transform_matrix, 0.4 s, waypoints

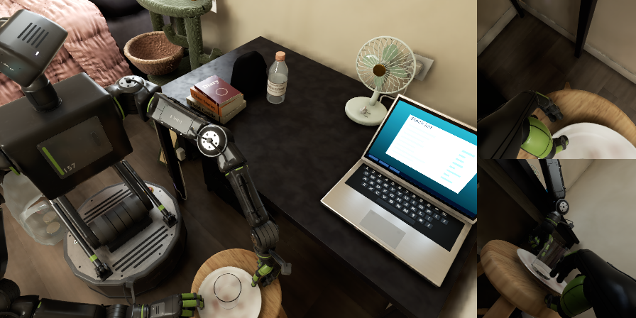R 549 -2 477, 44 58 -68, 37 57 73, 27, tips 15 26 124, 25 69 125, 6 68 126, -10 40 61, -22 40 55. L 639 187 478, -3 -62 -79, -28 -75 60, 28, tips 15 -25 124, 24 -67 125, 7 -71 124, -10 -41 62, -22 -40 55. Camera 806 -74 1431, -46 46 -76, 71 71 0
right matrix: -0.818 0.374 0.437 0.549 0.574 0.574 0.584 -0.002 -0.033 0.729 -0.684 0.477; gripper: 0.027; thumb: 0.015 0.026 0.124; index: 0.025 0.069 0.125; middle: 0.006 0.068 0.126; ring: -0.010 0.040 0.061; little: -0.022 0.040 0.055
left matrix: 0.959 -0.283 -0.026 0.639 -0.238 -0.749 -0.618 0.187 0.155 0.599 -0.786 0.478; gripper: 0.028; thumb: 0.015 -0.025 0.124; index: 0.024 -0.067 0.125; middle: 0.007 -0.071 0.124; ring: -0.010 -0.041 0.062; little: -0.022 -0.040 0.055

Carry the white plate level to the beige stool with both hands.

right matrix: -0.819 0.372 0.437 0.532 0.573 0.573 0.586 -0.028 -0.032 0.730 -0.683 0.507; gripper: 0.026; index: 0.024 0.067 0.125; middle: 0.006 0.067 0.126; ring: -0.010 0.040 0.064; little: -0.021 0.040 0.057
left matrix: 0.959 -0.284 -0.025 0.623 -0.238 -0.748 -0.619 0.204 0.157 0.600 -0.785 0.525; gripper: 0.025; thumb: 0.015 -0.027 0.124; middle: 0.006 -0.067 0.125; ring: -0.010 -0.041 0.065; little: -0.022 -0.040 0.058
